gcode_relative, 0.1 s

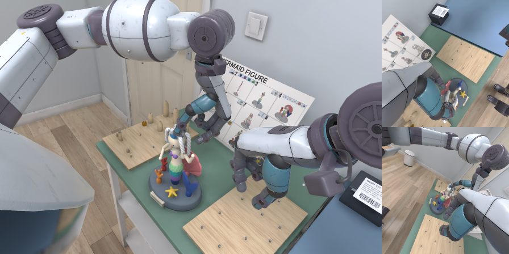R 516 -59 273, 0 -2 -100, 19 98 -2, 8, tips 21 38 153, 23 78 155, 9 54 92. L 582 163 226, -52 23 -82, -75 34 57, 35, tips 23 -17 154, 22 -91 155, 9 -54 93. Camera 239 -167 609, 57 56 -60, 74 -67 8

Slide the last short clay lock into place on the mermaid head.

T1 G91 G1 X0.0 Y0.0 Z0.0 A0.0 B0.0 C0.0 S7.6
T2 G91 G1 X0.4 Y-0.7 Z4.3 A0.2 B0.3 C0.1 S21.2
T2 M100 (thumb) -0.3 -1.4 -0.2
